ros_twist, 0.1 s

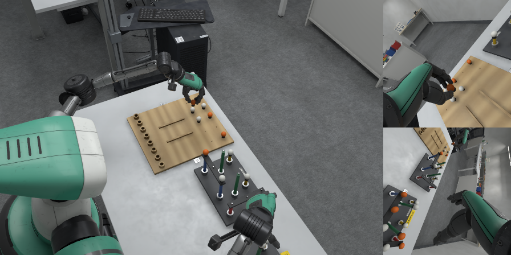R 540 -309 329, 46 -27 -84, 31 94 -14, 96, tips 15 -12 123, 21 106 124, 4 106 125, -13 107 122, -28 104 102. L 642 321 145, 0 0 -100, -94 34 0, 12, tips 14 -32 125, 25 -61 126, 6 -59 125, -10 -43 56, -22 -41 51. Base. Camera 180 -571 1211, 29 56 -78, 89 -45 1

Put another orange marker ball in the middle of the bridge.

right_twist: {linear: {x: 0.000, y: 0.000, z: 0.000}, angular: {x: 0.00, y: 0.00, z: 0.00}}
right_gripper: {position: 0.096}
right_thumb: {thumb_x: 0.000, thumb_y: 0.000, thumb_z: 0.000}
right_index: {index_x: 0.000, index_y: 0.000, index_z: 0.000}
right_middle: {middle_x: 0.000, middle_y: 0.000, middle_z: 0.000}
right_ring: {ring_x: 0.000, ring_y: 0.000, ring_z: 0.000}
right_little: {little_x: 0.000, little_y: 0.000, little_z: 0.000}
left_twist: {linear: {x: -0.055, y: -0.223, z: 0.049}, angular: {x: 0.00, y: 0.00, z: 0.00}}
left_gripper: {position: 0.001}
left_thumb: {thumb_x: 0.000, thumb_y: 0.000, thumb_z: 0.000}
left_index: {index_x: 0.000, index_y: 0.000, index_z: 0.000}
left_middle: {middle_x: 0.000, middle_y: 0.000, middle_z: 0.000}
left_ring: {ring_x: 0.000, ring_y: 0.000, ring_z: 0.000}
left_little: {little_x: 0.000, little_y: 0.000, little_z: 0.000}
cmd_vel: {linear: {x: 0.000, y: 0.000}, angular: {z: 0.00}}
